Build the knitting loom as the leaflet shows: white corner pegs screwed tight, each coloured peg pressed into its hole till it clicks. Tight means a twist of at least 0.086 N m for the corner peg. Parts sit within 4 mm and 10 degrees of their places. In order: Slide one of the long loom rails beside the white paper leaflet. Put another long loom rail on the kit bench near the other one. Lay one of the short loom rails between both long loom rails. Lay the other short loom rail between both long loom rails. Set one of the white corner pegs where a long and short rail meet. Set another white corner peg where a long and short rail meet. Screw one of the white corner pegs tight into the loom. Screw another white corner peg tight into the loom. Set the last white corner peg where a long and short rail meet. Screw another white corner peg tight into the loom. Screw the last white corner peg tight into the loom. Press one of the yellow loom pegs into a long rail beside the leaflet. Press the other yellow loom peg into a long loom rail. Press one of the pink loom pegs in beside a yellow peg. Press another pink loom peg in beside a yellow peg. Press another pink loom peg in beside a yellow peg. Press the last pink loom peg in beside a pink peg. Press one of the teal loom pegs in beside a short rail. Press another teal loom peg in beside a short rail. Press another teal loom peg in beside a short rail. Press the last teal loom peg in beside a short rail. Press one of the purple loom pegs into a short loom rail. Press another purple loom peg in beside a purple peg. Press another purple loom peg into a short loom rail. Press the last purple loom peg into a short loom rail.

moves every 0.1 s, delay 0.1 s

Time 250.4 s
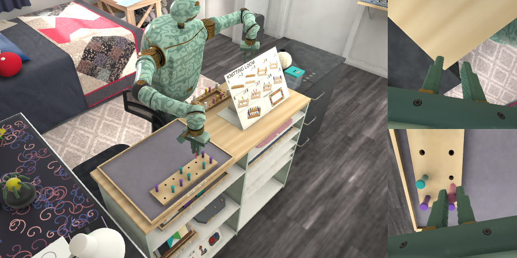C542 R492744481500600499416500555014e433691523 L575741669500600500401500516028e573697741

R503490545
R503498552
R503501553e487492502
R503501553e491491502
R503501554
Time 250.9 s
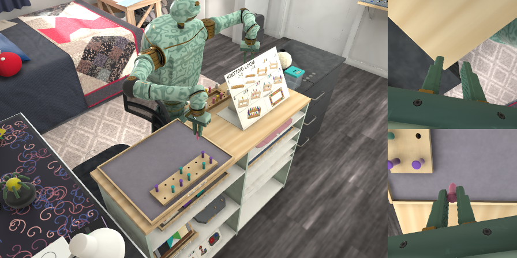C542 R494739506500600499416501555014e424687524 L575741669500600500401500516028e573697741

R504502554
R503502554
R503501554
R504501554
R504502554
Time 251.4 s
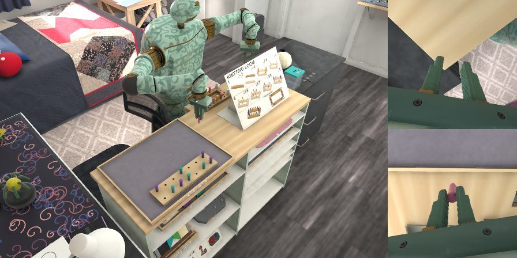C542 R497739535500600499416500555014e424684525 L575741669500600500401500516028e573697741

R504502554
R503502554
R503501554
R504501554e532483506
R504501554502500500500e537481511
